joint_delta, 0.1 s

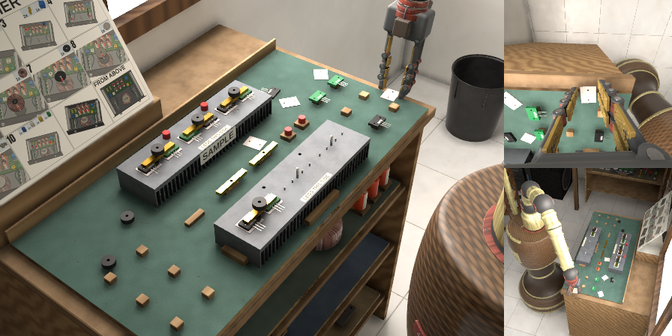R joints 98 29 36 77 9 45 -146, -25 -591 35, 13 9 -99, -65 76 -2, 40. Torso joints 221. Base. Camera 616 502 890, -20 -72 -67, -96 28 -2

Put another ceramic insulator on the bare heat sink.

R500504501498500498500488
